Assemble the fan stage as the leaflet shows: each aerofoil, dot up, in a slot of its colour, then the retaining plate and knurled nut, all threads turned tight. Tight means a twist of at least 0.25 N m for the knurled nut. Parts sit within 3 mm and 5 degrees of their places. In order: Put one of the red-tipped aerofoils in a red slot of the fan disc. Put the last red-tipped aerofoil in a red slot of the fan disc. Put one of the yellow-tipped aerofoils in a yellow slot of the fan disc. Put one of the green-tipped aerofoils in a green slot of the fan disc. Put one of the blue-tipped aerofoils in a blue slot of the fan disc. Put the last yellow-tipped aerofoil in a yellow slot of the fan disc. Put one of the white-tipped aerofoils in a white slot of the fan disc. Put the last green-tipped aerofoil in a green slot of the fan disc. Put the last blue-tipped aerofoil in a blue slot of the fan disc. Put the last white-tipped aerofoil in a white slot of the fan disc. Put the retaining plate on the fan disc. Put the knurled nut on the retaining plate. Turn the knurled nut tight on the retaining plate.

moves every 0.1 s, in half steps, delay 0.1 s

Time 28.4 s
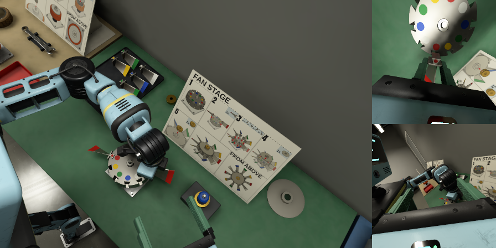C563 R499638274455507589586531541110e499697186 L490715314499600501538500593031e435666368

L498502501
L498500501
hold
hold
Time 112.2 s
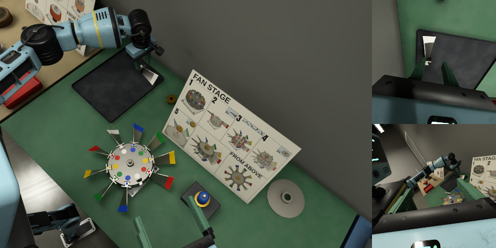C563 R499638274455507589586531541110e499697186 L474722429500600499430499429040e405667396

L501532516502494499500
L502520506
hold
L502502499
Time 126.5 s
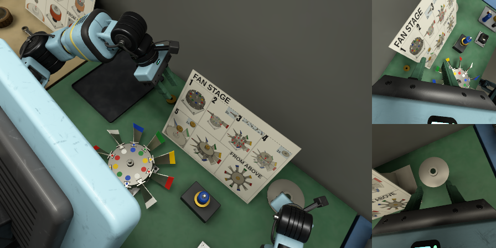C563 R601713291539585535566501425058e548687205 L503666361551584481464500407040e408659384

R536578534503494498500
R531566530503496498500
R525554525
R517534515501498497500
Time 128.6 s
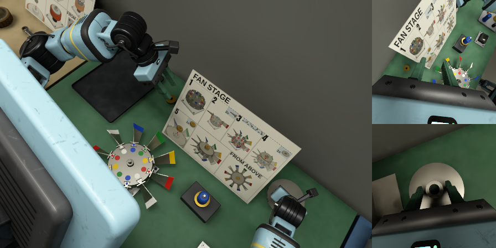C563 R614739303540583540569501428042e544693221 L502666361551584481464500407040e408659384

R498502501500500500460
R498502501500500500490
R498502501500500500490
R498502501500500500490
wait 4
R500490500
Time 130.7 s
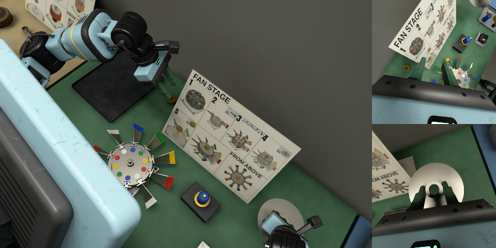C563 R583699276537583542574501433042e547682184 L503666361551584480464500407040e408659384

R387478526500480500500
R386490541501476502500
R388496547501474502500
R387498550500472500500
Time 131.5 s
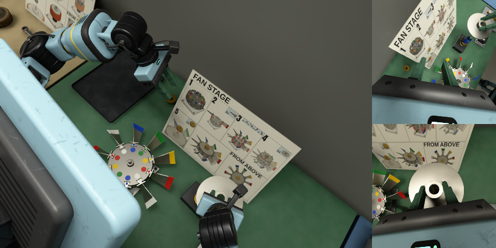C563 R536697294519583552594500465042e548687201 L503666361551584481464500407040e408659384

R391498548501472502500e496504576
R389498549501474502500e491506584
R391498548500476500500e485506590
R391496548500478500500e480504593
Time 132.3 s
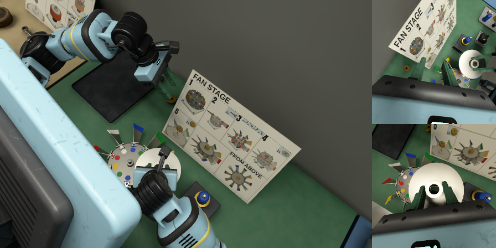C563 R489697315501584555600500497042e539688241 L503666361551584481464500407040e408659384

R397514543500494500500
R418532535
R442548525
R471548511
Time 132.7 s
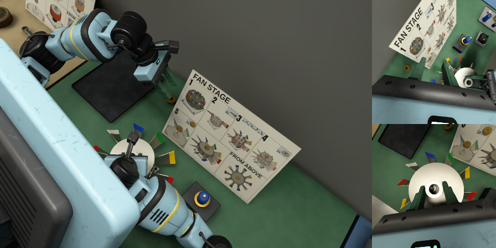C563 R471704324500584555600500500042e529690254 L502666361551584481464500407040e408659384

R490534504
R500518500
R500506500
hold
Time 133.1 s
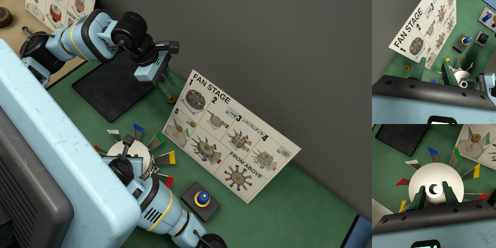C563 R470709324500584555600500500042e528693254 L503666361551584481464500407040e408659384

hold
hold
R502502499
R502506499503500501500
R502510499
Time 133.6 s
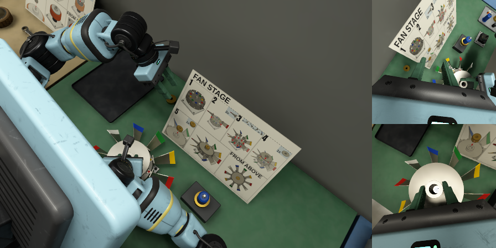C563 R470710324500583555600501500042e528694253 L503666361551584481464500407040e408659384

R502510499
R502508499
R503508501502500499500
R503510501
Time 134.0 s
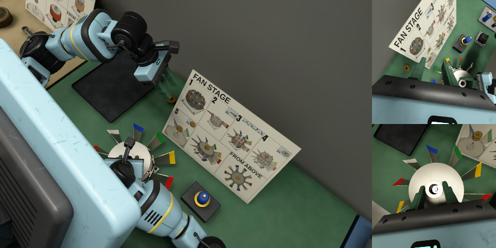C563 R471712324500583556600500500042e529695252 L503666361551584481464500407040e408659384

R500510500
R499510498
R499510498
R500510500
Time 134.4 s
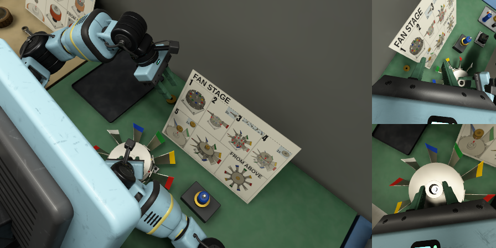C563 R471715324500583556600500500042e529697251 L503666361551584481464500407040e408659384

R500510500
R502510499
R500508500
R499510498
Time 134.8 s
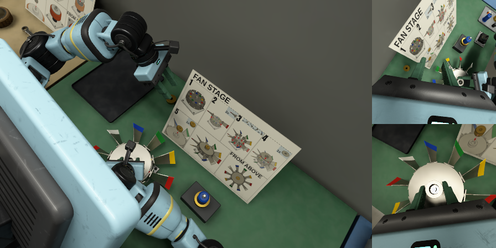C563 R471717324500583556600500500042e529698250 L503666361551584481464500407040e408659384

R499510498
R500510500
R500508500
hold
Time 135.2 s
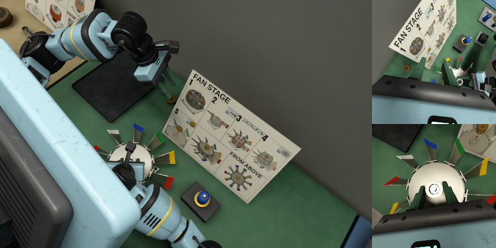C563 R471719324500583556600500500042e528699249 L502666361551584481464500407040e408659384

hold
R500498500500500500500
hold
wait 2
R500500500500500500514
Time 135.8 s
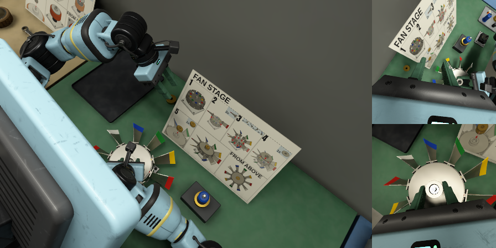C563 R471719324500583556600500500042e528699249 L503666361551584481464500407040e408659384

hold
hold
hold
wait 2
R500490500 L503506505497492499518
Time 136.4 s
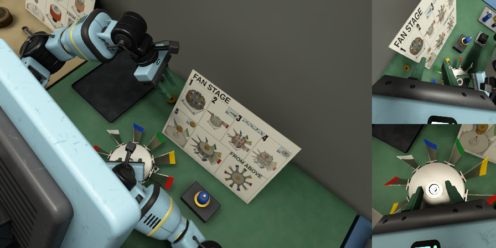C563 R471719324500583557600500500056e528699249 L503666361551584481464500407040e408659384

R500472500 L507514515496482500500
R503442498497500499500 L508530528491466501500
R508418495497502499500 L511542540487452501500
R520410487496504500500e514444519 L508552547483444503500
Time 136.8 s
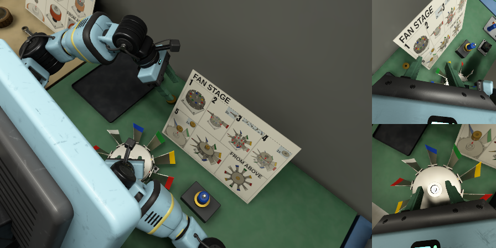C563 R472707324501583556600500499056e529693253 L504672367554583487487494401058e406662384

R532412480496504500500e533422503 L504554547484442505500
R550420471496504500500e545420481 L498558549486442509500
R562432463493504500500e553420460 L490560549488442510500
R572450457493504500500e552440444 L485566547488444510500
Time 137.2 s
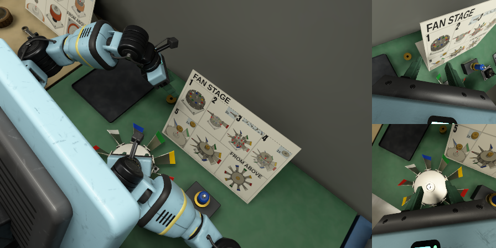C563 R481690317502585552600500496056e538677249 L504685377552586501530483406058e404666384

R580462454493504500500 L482564547489444512500
R582480451494504502500 L479566546488444515500
R586490448494504502500 L480564543486446516500
R587500447493504500500 L479568542486446518500
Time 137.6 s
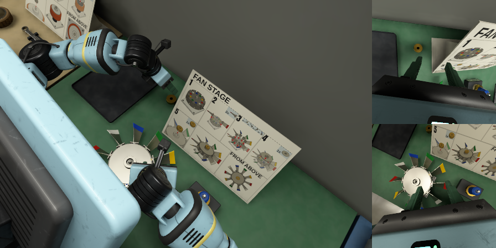C563 R499685307503587549600501493056e547673233 L500699387540591511567480428058e404669384

R587502450493504500500 L480568539486446518500
R579502453496504500500 L482568535486446518500
R569500459496502500500 L485568533486446518500
R550500471497502499500 L494564528485446517500
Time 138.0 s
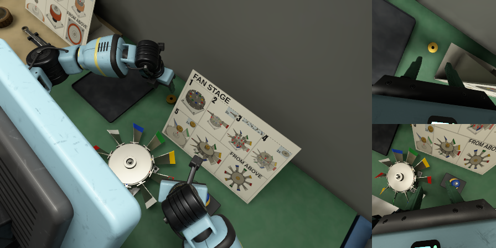C563 R516685296504589545600501491056e551674216 L497713395521597513592485463058e409673383

R532500483 L501560523485444517500
R515502490 L513558518482444516500
R508500497 L524554511482446513500
L529542505486454511500
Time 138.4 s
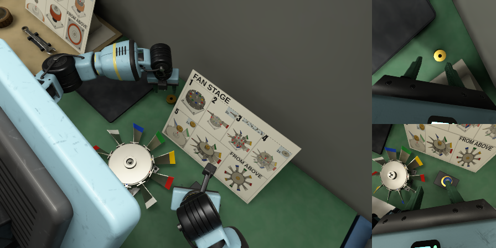C563 R520685294504589545600500490056e551674211 L500726399506600505600494505058e421677378

L530530502488464507500
R499500498 L523516499493476504500
L513508499498488501500
R500500500
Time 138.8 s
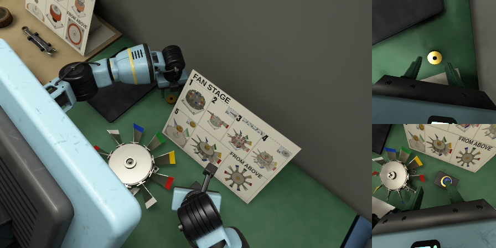C563 R520685294504589545600500490056e551674211 L504730399501600499597499525058e431677373

hold
L500502500500500500500
hold
L500500500
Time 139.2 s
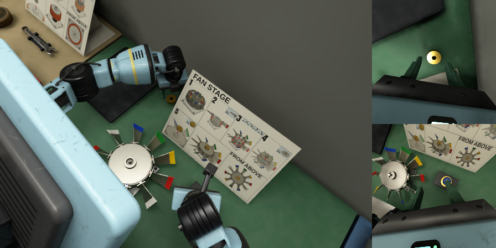C563 R520685294504589545600500490056e551674211 L505731399501600499597499525058e431677373

hold
L498504501
L500512500
L500524500
L500534500
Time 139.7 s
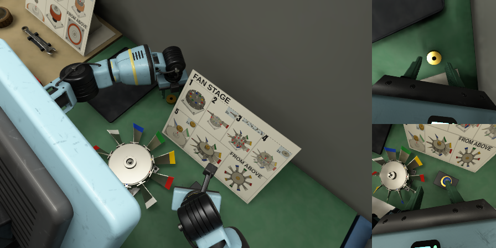C563 R520685294504589545600500490056e551674211 L505732399501600499597499525058e431678372

L498538501
L500536500
L500526500
L502514499
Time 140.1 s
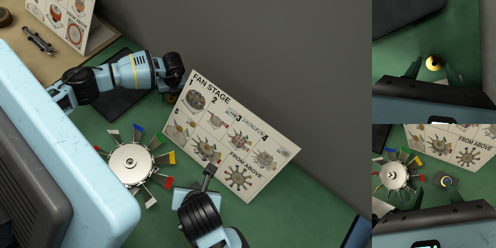C563 R520685294504589545600500490056e551674211 L504740399501600499597499525058e432681371

L500506500
hold
hold
L500500500500500500460
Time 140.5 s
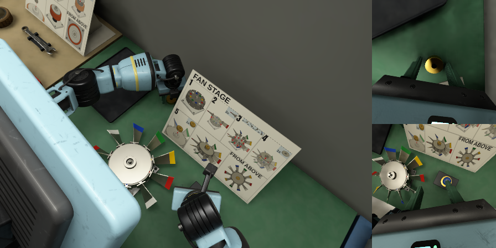C563 R520685294504589545600500490056e551674211 L504741399501600499597499525058e432682371

L500500500500500500460
L500500500500500500460
L500500500500500500460
L500500500500500500490
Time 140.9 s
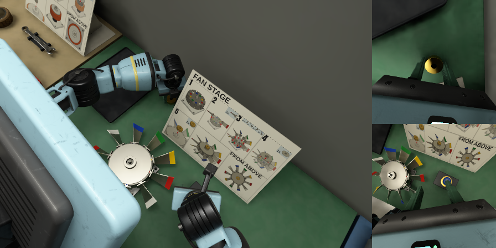C563 R520685294504589545600500490056e551674211 L504741399501600499597499525041e432682371

L500500500500500500490
L500500500500500500490
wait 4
L500486500
L499468498
L493434497
L485408491
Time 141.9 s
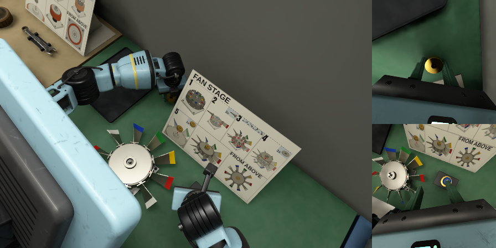C563 R520685294504589545600500490056e551674211 L504734399501600500597499525041e430679373

L466402476
L448414462
L434430452
L430442442
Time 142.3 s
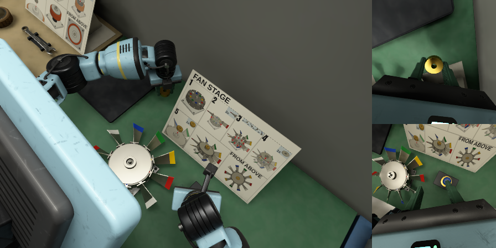C563 R520685294504589545600500490056e551674211 L494716392501600500597499525041e417674380

L430454430e431488522
L432464422498502501500e432474519
L436474413e443478515
L441482407e456488509
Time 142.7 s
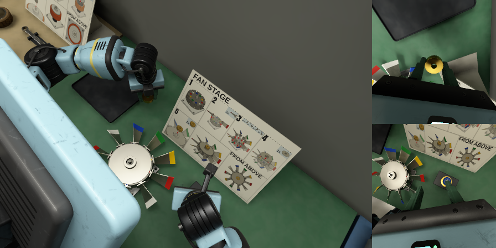C563 R520685294504589545600500490056e551674211 L479708376501600501597498524041e403670384

L452494401497500502500e471486506
L464496398e488484503
L472500392e509496499
L483500390e528504496
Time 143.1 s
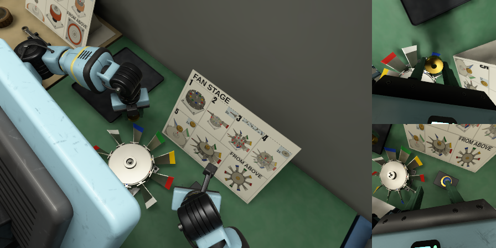C563 R520685294504589545600500490056e551674211 L470707354501600500597499524041e400668385

L492502389e548502493
L502500390e560484490
L509502398e569482485
L512506410e568494481
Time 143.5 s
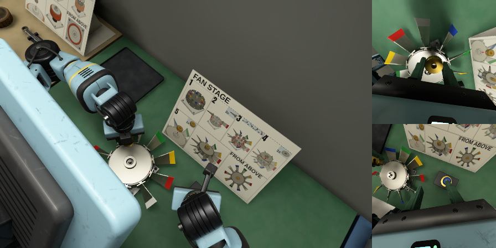C563 R520685294504589545600500490056e551674211 L469707332501600500597499524041e412666383

L510514437
L506516465
L500514486
L500508496
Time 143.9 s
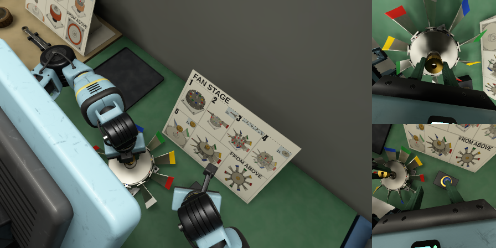C563 R520685294504589545600500490056e551674211 L470711322500600500597500524041e419668380

hold
hold
hold
L500500500
L502506499
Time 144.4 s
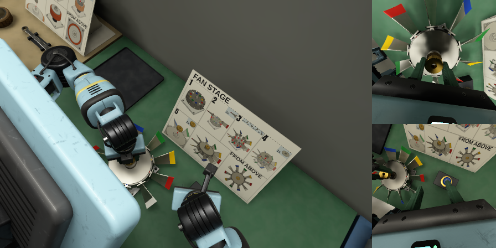C563 R520685294504589545600500490056e551674211 L470711322500600500597500524041e419669380

L502510499
L501510497
L499510498
L500512500
